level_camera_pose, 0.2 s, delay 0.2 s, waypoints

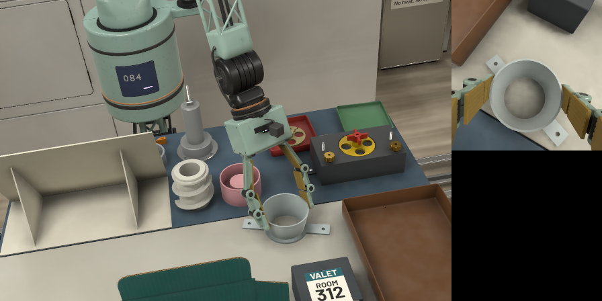R 38 979 975, 23 88 -41, -87 0 -50, 108. Camera 1037, -6 63 78, 99 10 0
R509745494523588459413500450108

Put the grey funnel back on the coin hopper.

R510731494523588459413500450103
